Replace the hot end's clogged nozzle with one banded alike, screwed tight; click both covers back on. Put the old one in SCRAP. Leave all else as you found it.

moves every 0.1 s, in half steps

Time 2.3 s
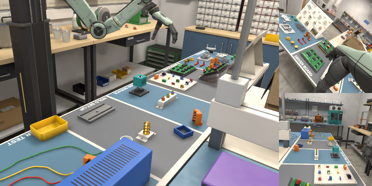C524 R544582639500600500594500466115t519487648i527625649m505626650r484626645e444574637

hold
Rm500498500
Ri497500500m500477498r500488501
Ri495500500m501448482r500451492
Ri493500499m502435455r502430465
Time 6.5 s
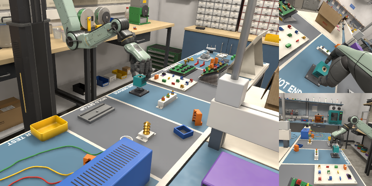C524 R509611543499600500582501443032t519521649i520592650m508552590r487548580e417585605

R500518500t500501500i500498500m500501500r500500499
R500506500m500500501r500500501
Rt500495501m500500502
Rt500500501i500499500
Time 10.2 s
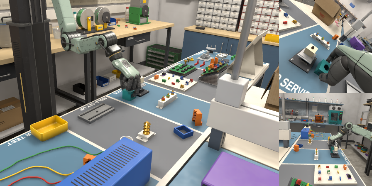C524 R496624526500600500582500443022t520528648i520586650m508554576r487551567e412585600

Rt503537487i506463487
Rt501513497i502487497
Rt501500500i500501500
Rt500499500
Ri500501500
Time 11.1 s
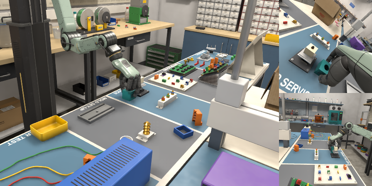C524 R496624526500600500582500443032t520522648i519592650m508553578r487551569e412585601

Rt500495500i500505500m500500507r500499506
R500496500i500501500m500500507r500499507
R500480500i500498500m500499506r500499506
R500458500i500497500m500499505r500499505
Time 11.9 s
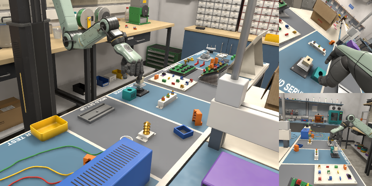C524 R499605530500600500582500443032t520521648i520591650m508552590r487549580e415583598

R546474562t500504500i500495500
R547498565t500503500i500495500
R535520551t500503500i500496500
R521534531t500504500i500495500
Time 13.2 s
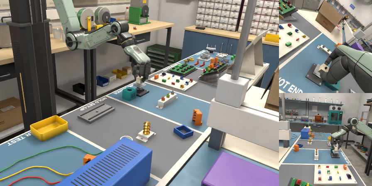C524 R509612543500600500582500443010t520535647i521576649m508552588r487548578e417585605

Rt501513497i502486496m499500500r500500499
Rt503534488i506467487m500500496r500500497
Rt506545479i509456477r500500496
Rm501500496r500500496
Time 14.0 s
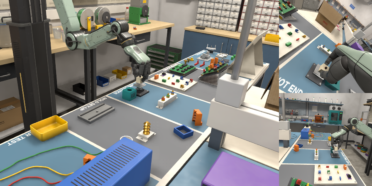C524 R509612543500600500582500443007t520537647i521575649m508553581r487549572e417585605

Rr500501497
R500498500m500500497r500501497
R500484500
R500468500m500501498r500501498
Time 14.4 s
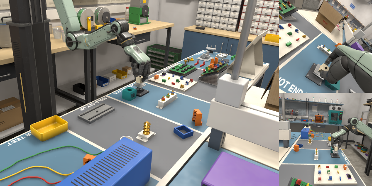C524 R509610543499600500582500443007t520538648i521575649m508553577r487550569e418584605

R502452499
R503456503
R514464520
R529474540
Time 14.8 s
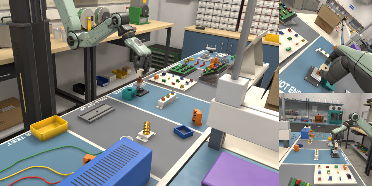C524 R510602545500600500582500443007t519538647i521576649m508554576r487551568e420583604

R543492561
R548512569
R539548556
R523576532
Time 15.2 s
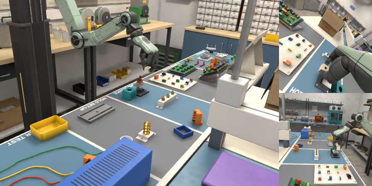C524 R519605558499600500582500443007t519538647i521576649m508554576r487551568e423583609

R509586512
R501580502
R498560501
R498540501
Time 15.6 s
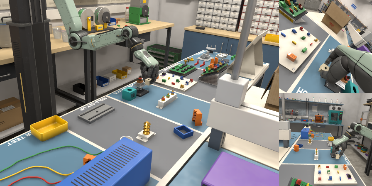C524 R520622560499600500582501443007t519538647i521576649m508554576r487551568e419585612

R500528500
R499520498
R499510498
hold
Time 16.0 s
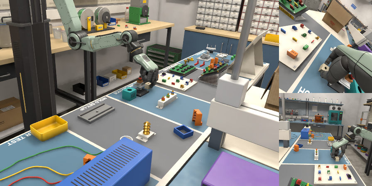C524 R521626559500600500582500443007t519538647i521575649m508554576r487551568e418586612

hold
Rt504533487i506466485r500501500
Rt501512497i502488497
Rt500499500i499500500r500499500
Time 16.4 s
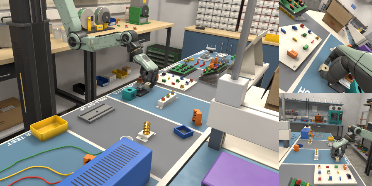C524 R520626559500600500582500443009t519537648i522576650m508554576r487552568e418586612

Ri498501500r500499500
hold
Rt500500499i500501500
Rt501498500i500502500
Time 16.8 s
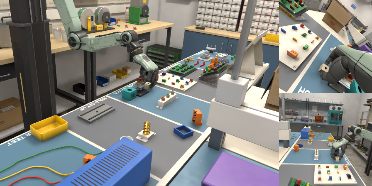C524 R520626559500600500582500443012t519535648i520578650m508554576r487550568e418586612

Rt500493500i499506500m500499503r500499503
Ri499507500m500497505r500499506
Rt500496501i499504500m500498509r500500508
R500496500m500499508r500499507
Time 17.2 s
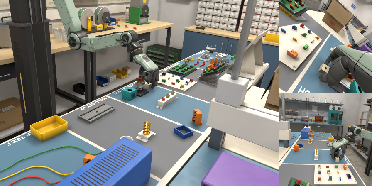C524 R520626559500600500582500443020t519529648i520585650m508551583r487550574e418586612

R500476500i500498500m500501507r500499506
R500450500m500502504
R500420500i500499500m500501502
R497406497498502501500t500502500i500499500m500501502r500500501
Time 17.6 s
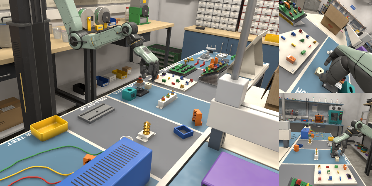C524 R520613559500600499582499443020t519529649i520583650m508552588r487548579e420585611

R492420490485502510500t500501500
R489448483468502521500t501511498i502489498m499500500r500500499
R488474479453502529500t500501500i500499500m500500501r500500501
R486492480447502534500t500502500i500498500
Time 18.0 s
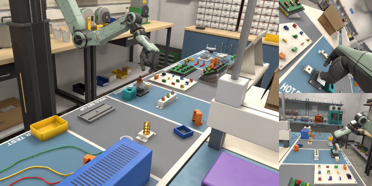C524 R517603554484595473581497441012t520534648i521579649m508552589r487548579e426583612

R483500479443502535500t501514496i502486496m500500498r500500498
R482506475441502536500t500499500i500501500m499500500r499500500
R482512475441502536500t501506499i501494499m500500499r500500499
R483518479445502534500t499491503i498509503m500500502r500500501
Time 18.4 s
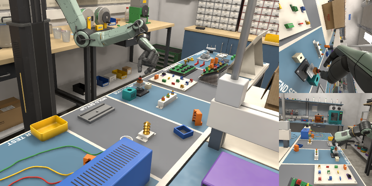C524 R512604547461568438581494442005t520539647i521574649m508552589r486548579e427583618

R487524484458500525500m500500501
R491528488474500515500t499494501r500500501
R493532492488500507500
R496532495
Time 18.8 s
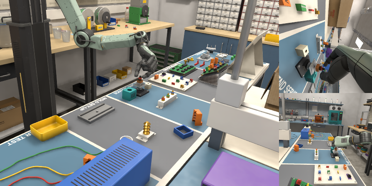C524 R510609545455553428581492443014t519533649i520579650m508552590r487548580e426584620

R499520496
R499508498
hold
hold
hold
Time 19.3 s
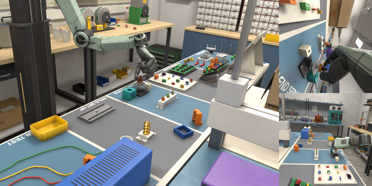C524 R510611544455553428582492443014t519533648i520579650m508552590r487548580e425584620

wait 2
Rt500501500i500498500
R501498502t501508499i502491498m500500499r500500499
Rt500501500i500497500m500500499r501500500
Rt500503500i500496500m500501500r501500500
Rt500502501i500498501m500500501r500500501
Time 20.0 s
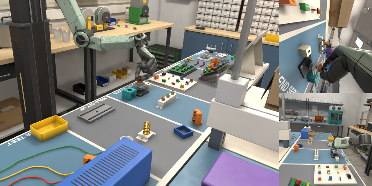C524 R510611544455553428582492443008t520536648i521575650m508553589r487548580e425584620

Ri501495500r499500500
Rt500504500i501494500
Rt500506500i500499500
Rt500503499i500496499
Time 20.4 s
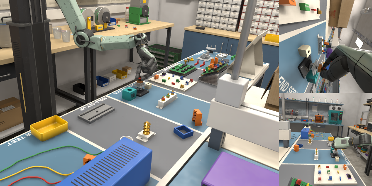C524 R510611544455553428582492443003t520540649i521572651m508552590r486548580e426584620

Rt502522492i504477491m500500497r500500498
Rt505539482i508460479m500499496r500500496
Rt507549473i511451469
Rm500500496r500500496
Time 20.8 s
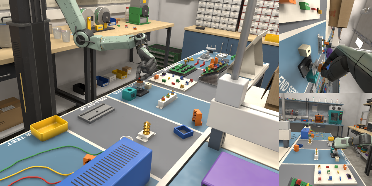C524 R509611544455553428582492443000t519543648i522569650m508552586r486548576e425584620

Ri511452469m500500496r500500497
Rm500500496r500500497
Ri511451469m500500496r500501497
R503500501500498500500
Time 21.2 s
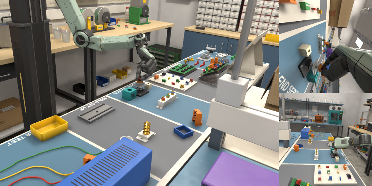C524 R509611544455553428582492443000t519543648i521570650m508552581r486549572e425584620

R503500501501494502500m500500496r500501497
R501498502501490502500
R501500502500486500500m500500497r500501497
R499500503500478500500
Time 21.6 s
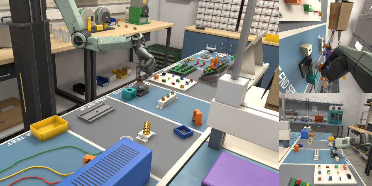C524 R509611544461553424586492450000t519543648i521570650m508552578r486550569e422586621

R497500503500470500500m500501498r500501498
R497500503500466500500
R499500503500466500500t507545475i512449468m500502499r500501499
R499500503500464500500
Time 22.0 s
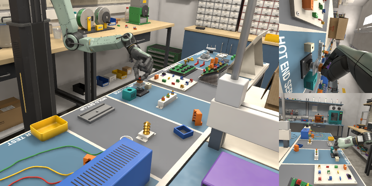C524 R509611544480553417596493472000t520544647i521571650m508554576r486551567e410590622

R499500503500464500500
R498500501500464500500
R498500501502464499500
R498500501501466497500
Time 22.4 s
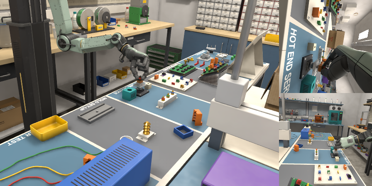C524 R508611544502553415600493498000t520544647i521571650m508555576r486552567e400592624

R498502501499466498500
R498502501500466500500
R498500501500468500500t505540480i510452472
R500500500499478498500t502519493i504476491
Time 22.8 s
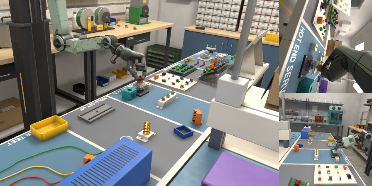C524 R508611544523553418597492522000t520543648i521571650m508554576r486552567e393593625

Rt500499500i499500500
Ri500501500
Ri500502500
Rt501501499
Rt501501499i500502500
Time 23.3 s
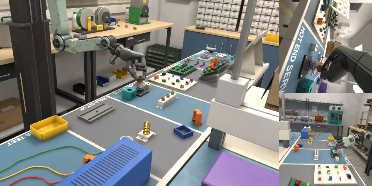C524 R508611545523553418597492523004t520540648i521573651m508555576r486552567e393593625

Rt501496500i499505500m500499502r500499502
Rt500491500i499508499m500501504r500498506
Rt500490501m500499506r500497508
Rt500493501m500498509r500498508
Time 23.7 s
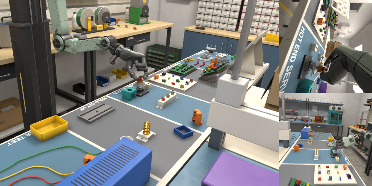C524 R509611545523553418597492523017t520531648i520581650m508553583r486548575e393593625

Rt500498500i500501500m500498507r500499506
Rt500501500m500501504r500500504
Rm500500503
Rm500500503
Rr500500501
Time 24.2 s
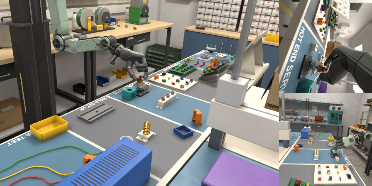C524 R509611545523553418597492523016t520531648i520581650m508552589r486548579e393593625

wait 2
Rt499498501i500503501m499500502
Rt499487503i500515503m499502519
Rt499471502i504530502m498516542
Rt500462499i509537499m498552555
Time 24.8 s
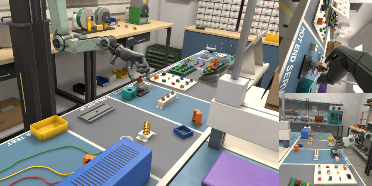C524 R509611545523553418597492523050t519512651i522604653m506559621r486548580e393593625

Rt501468496i508528497m500568540
Ri507515497m502551517
Rm502529502
hold
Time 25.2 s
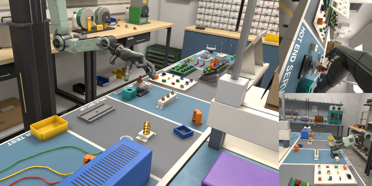C524 R509611545523553418597492523115t520487647i531624649m508622650r486548580e393593625

hold
hold
R504498500510516503500t500505501i500499500m501500500
R506496500519530505500t500509502i500496501m500496500
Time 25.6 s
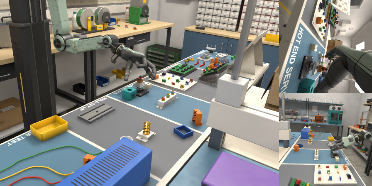C524 R509611545516557419599492515115t520489648i531622650m508625650r486548580e394593624

R508494499524538506500t500512501i500494500m500492500
R507496497525544503500t500512500i500494499m500490500
R509494496527548498500t500511500i500494499m500489500
R507494495528548495500t499510500i500493499m500489500
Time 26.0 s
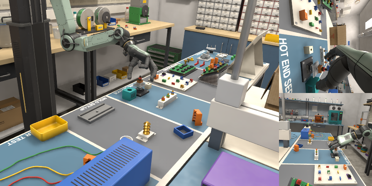C524 R509611544490572431598494480090t520504649i531613650m508613650r486548580e406590620

R505494496528548494500t499510500i500491500m500489500
R505494496526550490500t500511500i500490500m500489500
R506494493525550488500t500511500i500489500m500489500
R504496494524548484500t500510500i500489500m500489500
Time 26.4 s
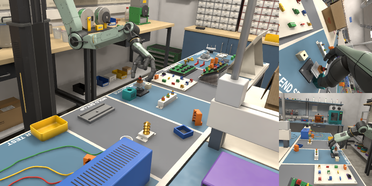C524 R510610544475585454582494444063t519517649i531600650m508599650r486548580e419586616

R502496493521548483500t500509500i500489500m500489500
R500496494521548481500t500508500i500489500m500489500
R500496494520548479500t500508500i500489500m500489500
R498498494517548476500t500509500i500489500m500489500
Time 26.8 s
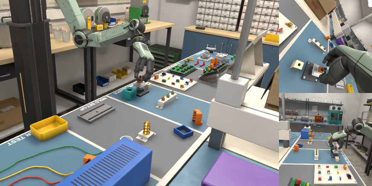C524 R509610544477595478555494417040t519527649i531586650m508585650r486548580e427582612

R498498494514548475500t500510500i500489500m500489500
R496498495511548474500t500504500i500494500m500495500
R497496497509548473500t500504500i500495500m500496500
R495498498507548474500t500501499i500498499m500498499
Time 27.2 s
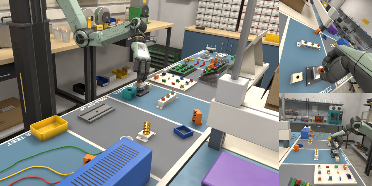C524 R509610543491599492519494402024t519534649i531577650m508577650r486548580e429581610

R496500500504550477500t501506499i500496499m500496499r500500498
R497500499501550485500t500502500i500499500m500499500r501500500
R500500500500550494500t500502500i500499500m500499500
R500500500499550498500t500499500i500501500m500501500r500500501
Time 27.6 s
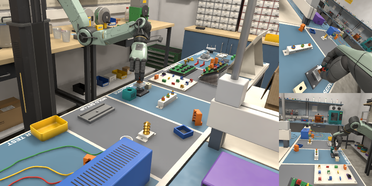C524 R509610543499600494480494402019t520537648i531575650m508575650r487548579e434578609

R500500500500550500500t500499500
R502498499501550502500
R503498501501542502500t500502500i500498500m500498500
R500498500498522501500t500504500i500496500m500496500
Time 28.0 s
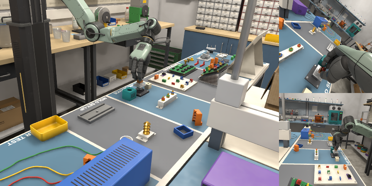C524 R509610543497600495449494414018t520537648i531575650m508575649r487548580e444571606

hold
Rt500504500i500496500m500496500
R500500500t500504500i500496500m500496500
Rt500499500i500496500m500496500
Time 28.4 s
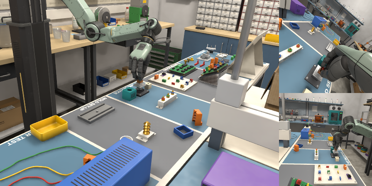C524 R509610543497600494449493414010t520540649i531570650m508570649r487548580e444571606

Ri500496500m500496500
Ri500496500m500496500
Ri500495500m500501500
Ri500497500
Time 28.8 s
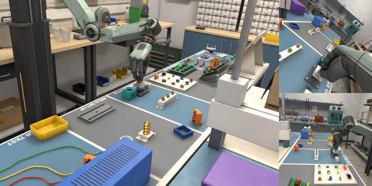C524 R509610543497600494449493414009t520538649i531566650m508568650r487548580e444571606

Rt500505499i499499499m500498499
Rt500510497i499497498m500495498r500500496
R501500502502488499500t500507499i499498499m500496499
R498500501502454499500t501506499i499497499m500496499
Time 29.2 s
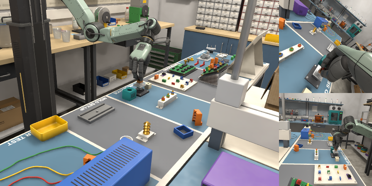C524 R509610543497600495456494410007t520541648i531566650m508568650r487548576e443571607

R498500501500428500500t501507498i499496498r500500497
R498500501498420501500t501509497i499495498m500495498r500500497
R498500501500420500500t500510497i499494498r500500497
R498500501499420498500t499511497i499493498m500494497r500501497
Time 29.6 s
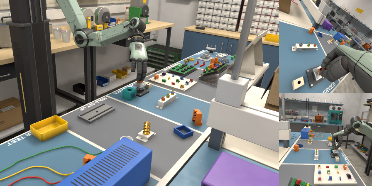C524 R509610543500600495515495401005t521542648i531566650m508567650r487548573e428581610

R498500501499424498500r500501497
R497500499499430498500r500501497
R499500498499432498500m499494497r500501497
R500500500500432500500
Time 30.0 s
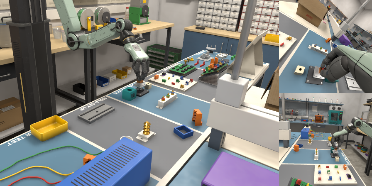C524 R509610543503600495564494423005t521542648i531565650m508566649r486550569e417586610

R499500498502432499500
R499500498502434499500i498495498r500502499
R499500498501434497500
R499500498501432497500
